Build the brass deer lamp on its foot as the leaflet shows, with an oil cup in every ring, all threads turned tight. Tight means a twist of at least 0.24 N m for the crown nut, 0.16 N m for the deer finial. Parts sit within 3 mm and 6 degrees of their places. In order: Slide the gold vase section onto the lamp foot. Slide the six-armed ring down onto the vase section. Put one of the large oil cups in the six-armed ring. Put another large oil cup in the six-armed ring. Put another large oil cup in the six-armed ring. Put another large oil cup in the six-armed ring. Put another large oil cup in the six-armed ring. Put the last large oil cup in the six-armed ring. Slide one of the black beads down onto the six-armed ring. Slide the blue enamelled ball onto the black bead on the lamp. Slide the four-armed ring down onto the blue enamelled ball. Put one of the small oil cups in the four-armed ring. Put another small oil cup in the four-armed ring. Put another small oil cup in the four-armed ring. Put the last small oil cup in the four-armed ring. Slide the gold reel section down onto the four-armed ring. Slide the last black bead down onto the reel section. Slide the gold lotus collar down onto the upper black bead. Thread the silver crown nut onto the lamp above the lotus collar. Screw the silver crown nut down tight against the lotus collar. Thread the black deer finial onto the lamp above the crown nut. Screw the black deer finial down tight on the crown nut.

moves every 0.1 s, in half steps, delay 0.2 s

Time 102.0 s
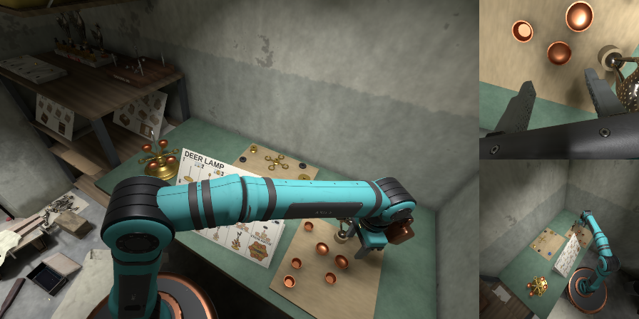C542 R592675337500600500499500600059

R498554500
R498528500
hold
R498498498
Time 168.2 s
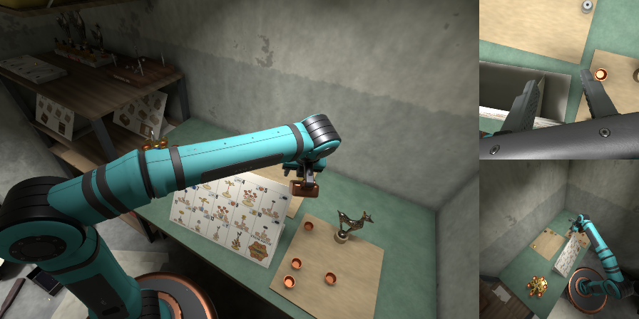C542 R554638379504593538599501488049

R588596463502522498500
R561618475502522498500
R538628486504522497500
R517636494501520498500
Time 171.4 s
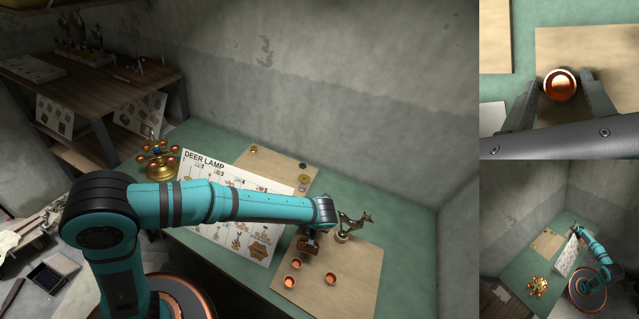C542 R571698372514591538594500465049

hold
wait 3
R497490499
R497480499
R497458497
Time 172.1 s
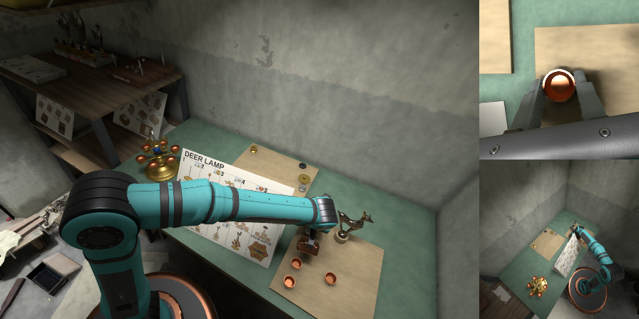C542 R571698372514591538594500465035

R499436496
R497406493
R498384488500498500500
R494368483502494499500
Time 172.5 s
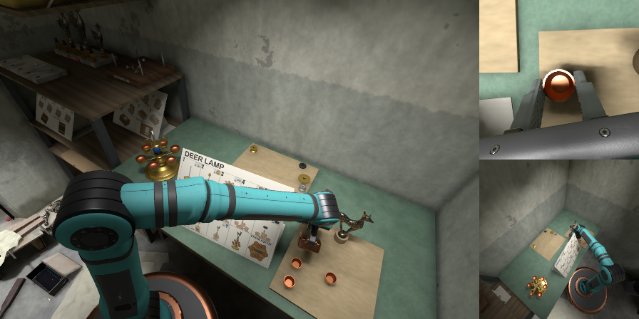C542 R571689372514592538594500465035

R490364480500492500500
R487362481500490500500
R480364484498488501500
R470366493498484501500
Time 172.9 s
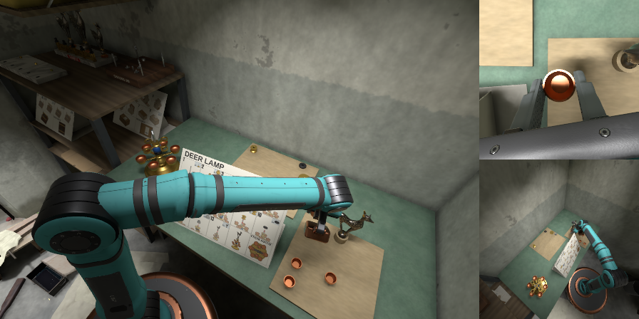C542 R570666369513592538595500468035

R459370502498480501500
R445378518496476501500
R432390532494474501500
R416406549492470502500
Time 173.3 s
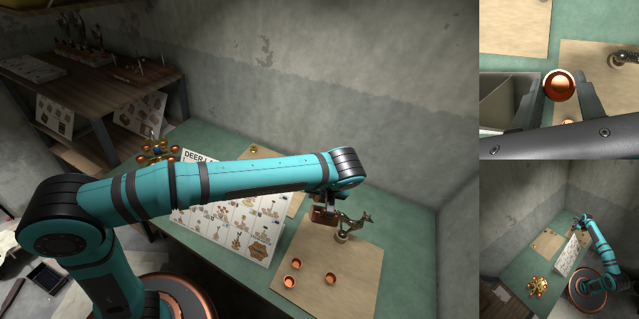C542 R564643369508592538598500479035

R405422559490468502500
R396438568492466501500
R391452571492466501500
R386464571494466500500
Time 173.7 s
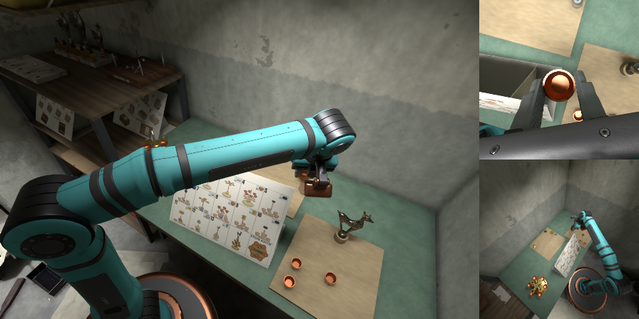C542 R549629378501594533600500497035

R382472569496466500500
R380482569498466500500
R379488567498466502500
R376494567500466502500
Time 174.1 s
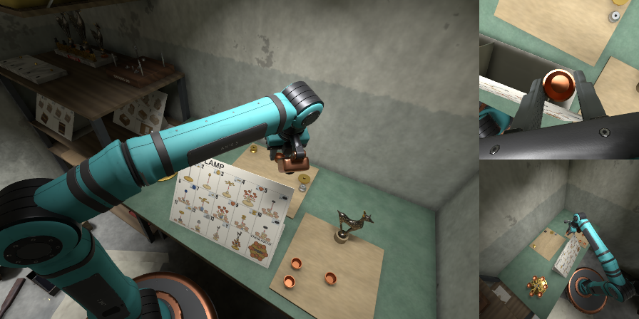C542 R529623391495596529598499518035

R376500566500466502500
R376504564502466501500
R375508563502466501500
R376510562502466501500
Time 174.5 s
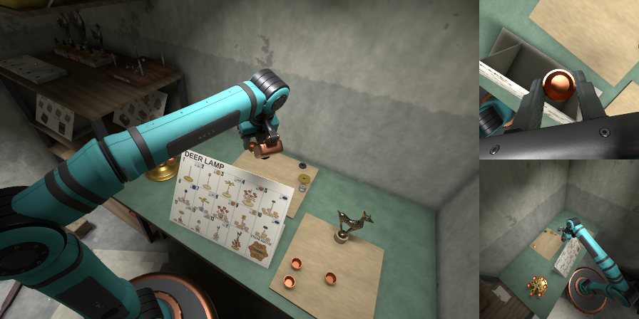C542 R508623402489596527593500537035

R375514561501466503500
R374518563503466504500
R377522562504466505500
R377524562505466503500
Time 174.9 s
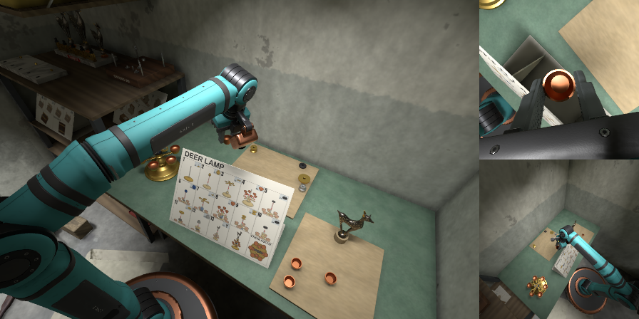C542 R487625413484596524583500555035

R378526561505466504500
R377530562505468504500
R378534559506468505500
R378538559506468506500
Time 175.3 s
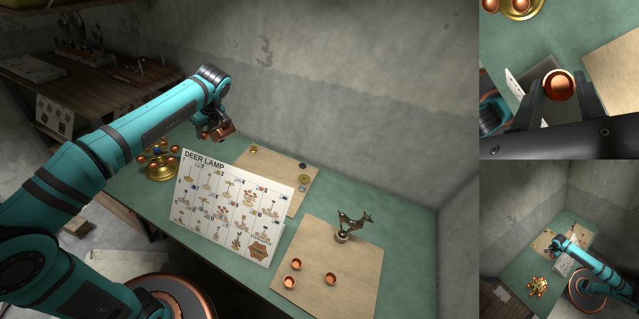C542 R466630424478595522570500571035

R380542558507468507500
R383550556504468507500
R386554554503468508500
R388564553503470508500
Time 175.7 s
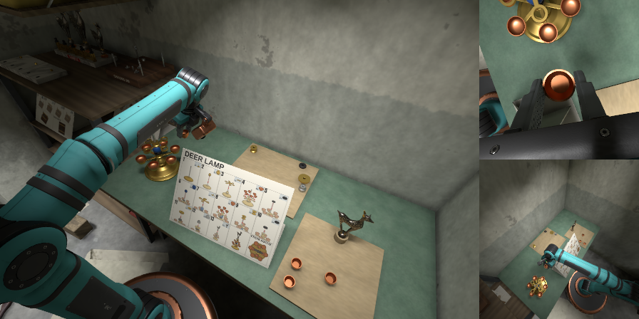C542 R445637435471594520555500583035

R394570549504472507500
R413574540504478507500
R432574530503482505500
R457564517
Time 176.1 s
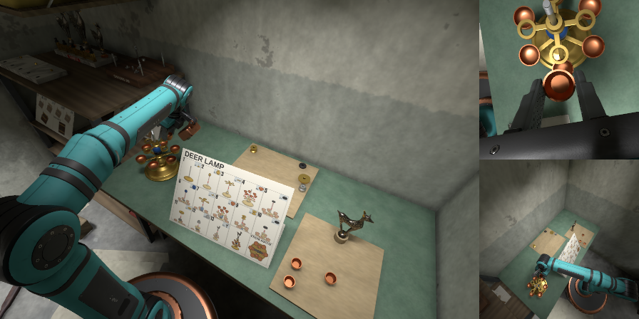C542 R427649443464592515540500592035

R477550507501494502500
R492528501503498501500
hold
hold
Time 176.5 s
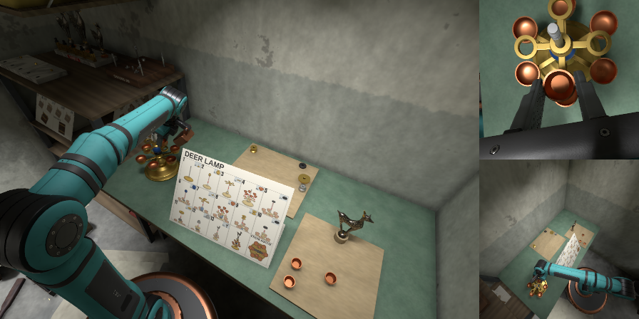C542 R421659446462591514535500594035

hold
hold
hold
R502498499
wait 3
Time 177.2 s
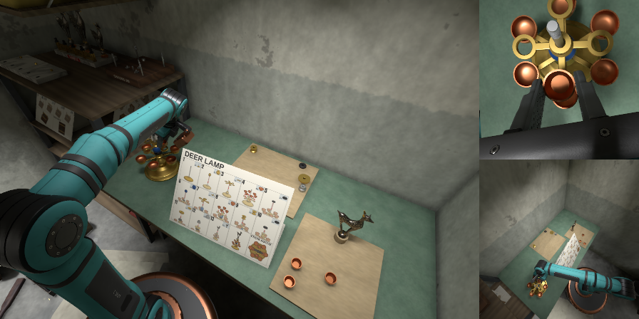C542 R421659446462591515535500594035

R499504498
R500508500
R500516500
R500516500
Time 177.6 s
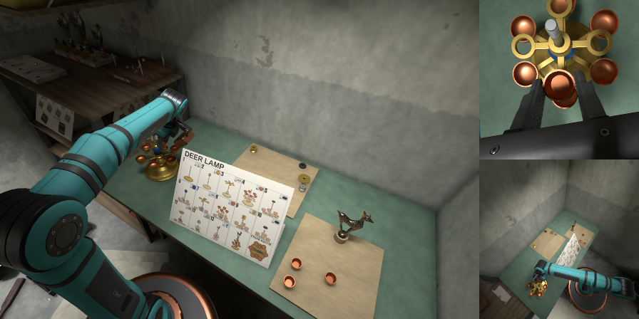C542 R421660446462591515535500593035

R499514498
R499508498
hold
hold
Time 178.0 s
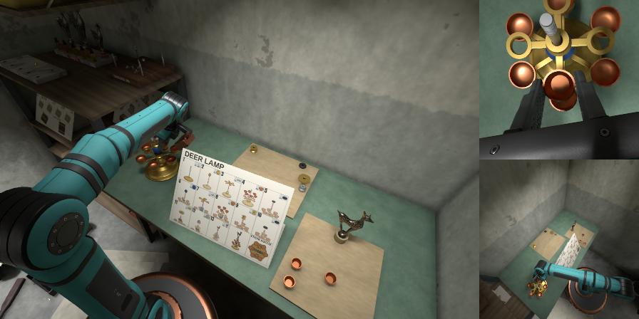C542 R421663446462591515535500594035

hold
R501498497500500500511
hold
hold
R499498498
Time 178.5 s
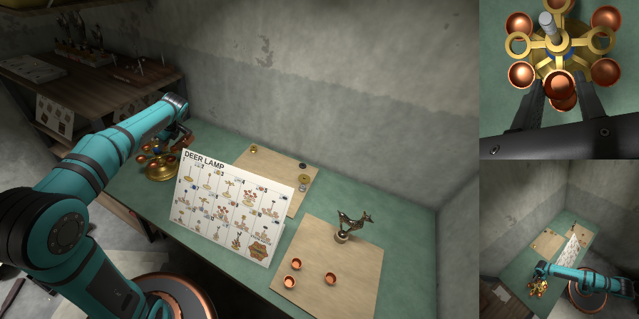C542 R421663446462591514535500594046

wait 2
R499490498
R500478496
R502456495
R507434489499498498500
R518410480499494496500
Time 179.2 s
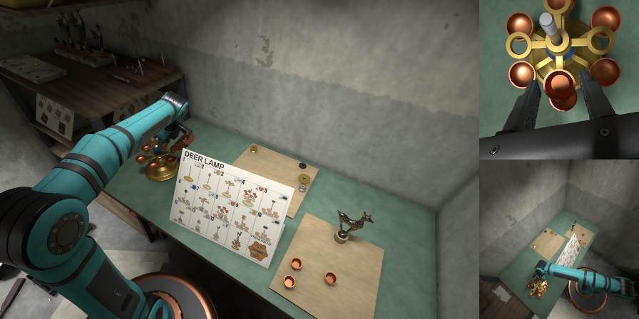C542 R421661446462591514535500593046

R532394465498492494500
R549392448498492494500
R563400431498492494500
R576420419498490494500
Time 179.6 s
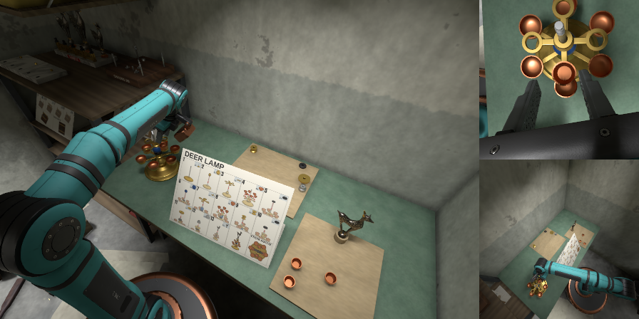C542 R425646442464592513533500595046

R583436412498488494503
R588454406498488494500
R593466402498488492500
R595478400496488493500
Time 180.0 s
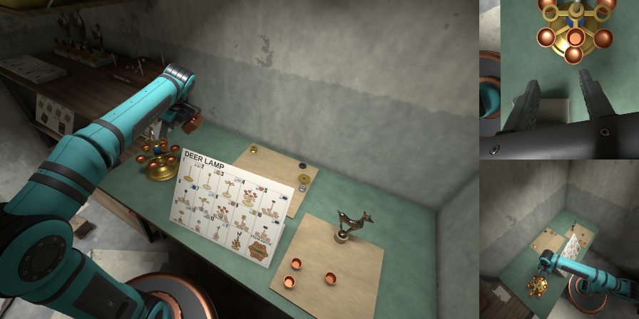C542 R438632429466593510527499596049

R596486397496488491500
R597494397496488491500
R597498397498488490500
R598500397498488490500
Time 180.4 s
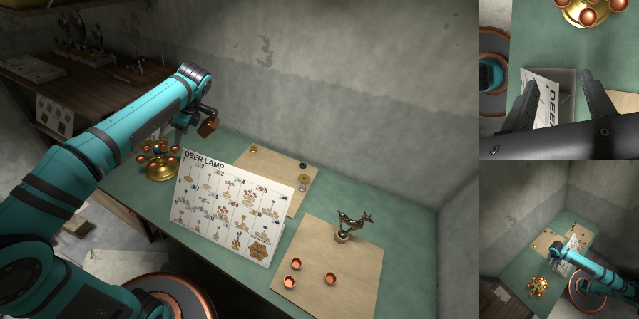C542 R455628412469595506520500598049

R598502399498486490503
R599500397498486490500
R597500398499486490500
R597500396497486490500
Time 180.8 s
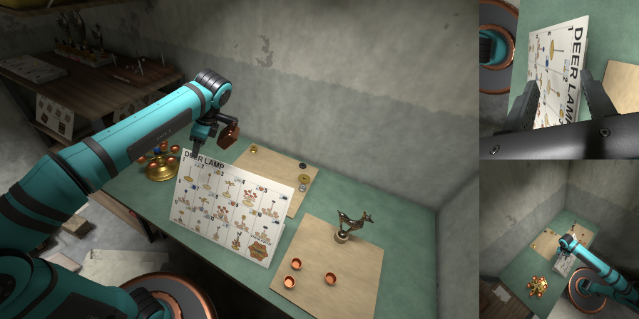C542 R470628396473596504514500599050

R597502398497486490500
R598502398497486490500
R598502398497488490500
R598500398498486488500
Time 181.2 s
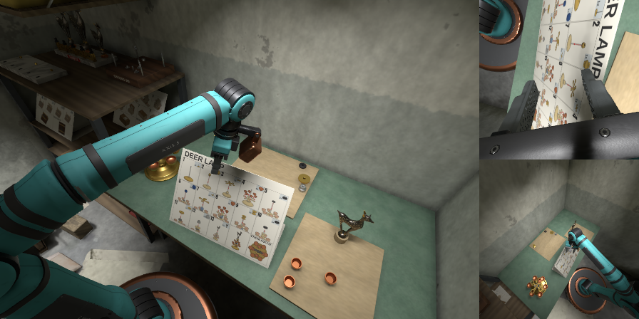C542 R489628377478598502505499600052

R598500398500486488500
R598502398500486490500
R598506398500488490500
R598514400498488490500
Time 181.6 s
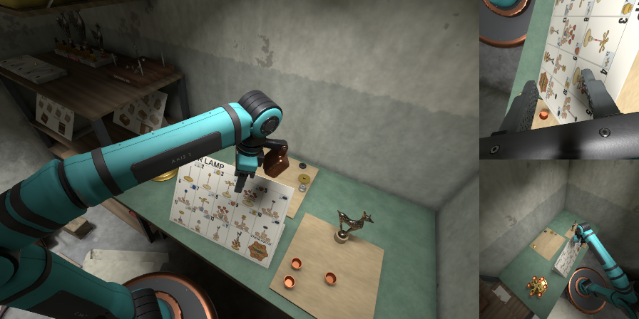C542 R506628359484599500497499600052

R596522400499486490500
R594532401499486490500
R592544404499488490500
R587560412499488492500
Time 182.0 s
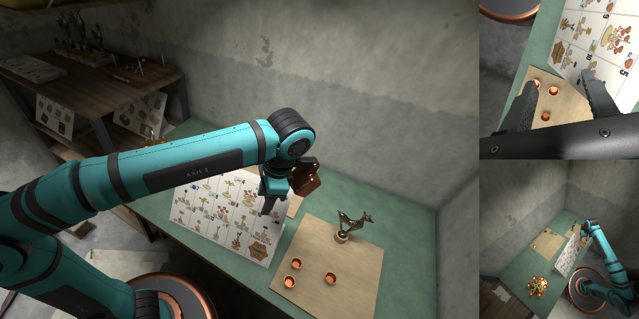C542 R523631342488599500489499599052

R580576418499488492500
R565596431499488492500
R552612444500490490500
R533624464500490492500
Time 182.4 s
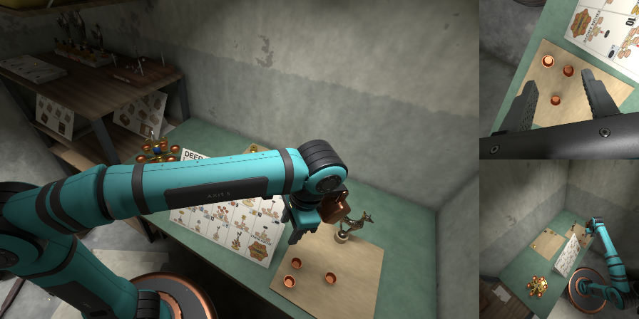C542 R537639329492600499483499599052

R521632478502490492500
R508636490502490492500
R501634496502492492500
R498622500501494494500
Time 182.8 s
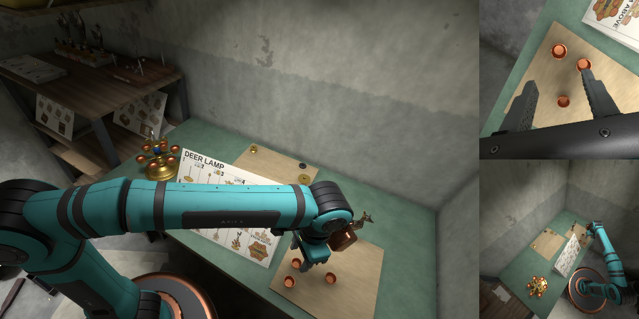C542 R544663321497600499476500597052

R498606499
R498580499501498498500
R498554499
R498528499
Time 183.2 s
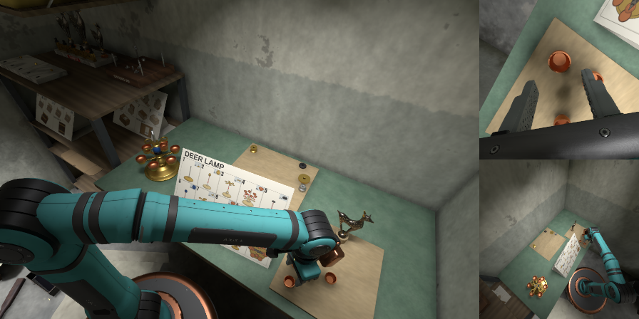C542 R545684321499600500473500596052

hold
hold
hold
hold
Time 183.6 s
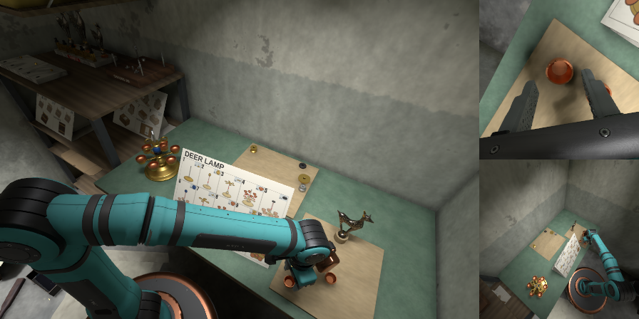C542 R545690321500600500473500596052

hold
hold
R496496499
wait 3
R498506499
R496514499
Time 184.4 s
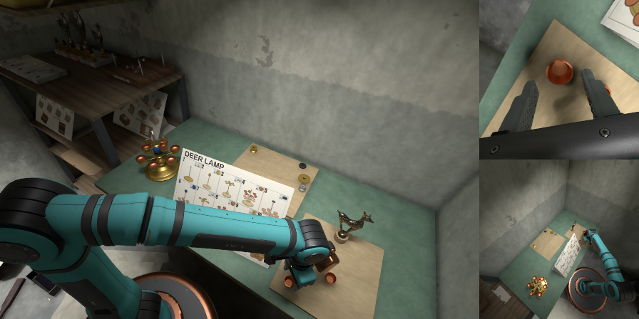C542 R544690321500600500473500596052

R496526499
R496532499
R499532498
R496528499
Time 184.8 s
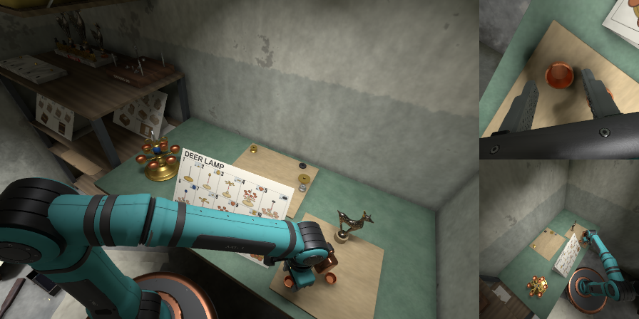C542 R544694321500600500473500596052

R499518498
R498510499
hold
hold
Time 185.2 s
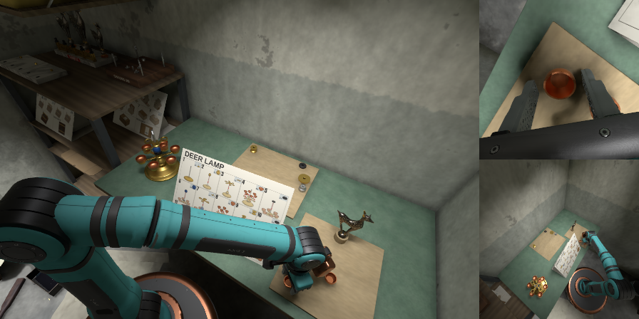C542 R544698321500600500473500596052

R498498499500500500472
hold
hold
hold
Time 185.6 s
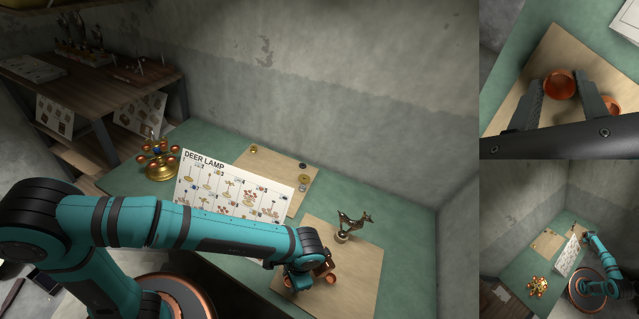C542 R544698321500600500473500596035

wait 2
R496490499
R494480498
R487462501
R477444506
R456422515
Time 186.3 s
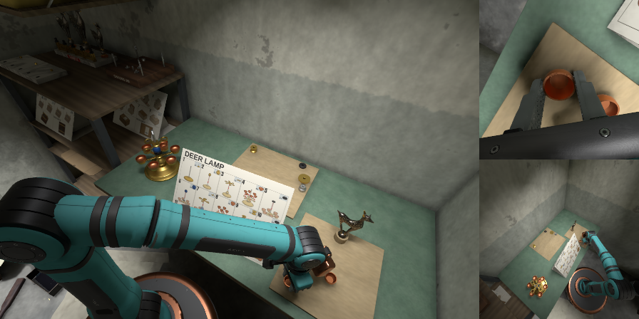C542 R544696321499600500473500596035

R435408523
R416404530
R406408538
R401414542
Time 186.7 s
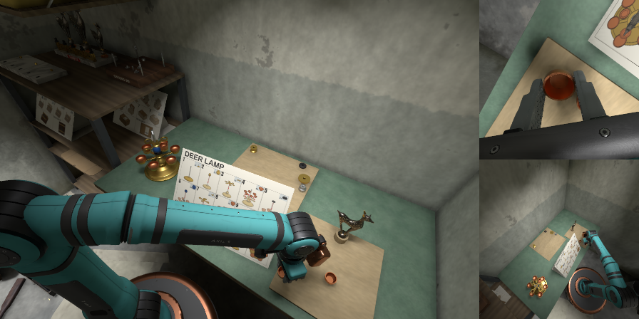C542 R536684324500600500473500596035

R399418546
R396422550
R397426554
R396430558
